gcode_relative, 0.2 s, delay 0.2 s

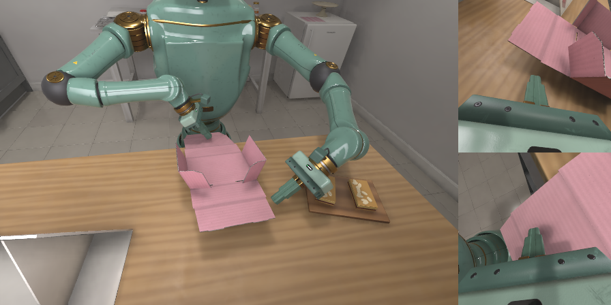R 356 -19 -7, 12 53 -84, 98 -21 0, 0. L 697 113 41, 18 -77 -61, -97 -22 0, 0. Base. Camera 996 -90 491, -72 17 -67, 19 98 5

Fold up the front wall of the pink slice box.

T1 G91 G1 X0.6 Y-0.8 Z-0.7 A0.0 B0.0 C0.0 S0.1
T2 G91 G1 X5.5 Y-24.5 Z-5.0 A-2.0 B-0.4 C-0.1 S0.2
